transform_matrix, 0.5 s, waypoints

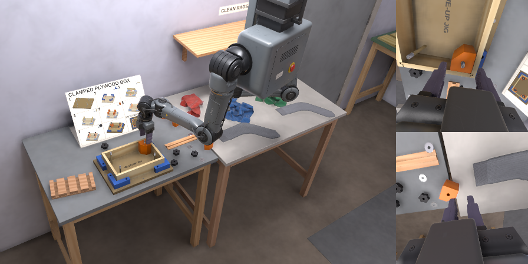R 230 -19 167, 0 0 -100, -23 -97 0, 22. L 414 322 119, 0 1 -100, 97 -25 0, 59. Base. Camera -690 1317 1420, 47 -61 -64, -74 -66 8
right matrix: 0.974 -0.227 0.004 0.230 -0.227 -0.974 0.001 -0.019 0.004 -0.001 -1.000 0.167; gripper: 0.022
left matrix: 0.253 0.968 0.000 0.414 0.967 -0.253 0.009 0.322 0.008 -0.002 -1.000 0.119; gripper: 0.059
base: 0.000 0.000 0.000

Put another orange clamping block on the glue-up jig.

right matrix: 0.974 -0.227 0.004 0.230 -0.227 -0.974 0.000 -0.019 0.004 -0.001 -1.000 0.167
left matrix: 0.253 0.968 -0.001 0.414 0.968 -0.253 0.001 0.322 0.001 -0.001 -1.000 0.148
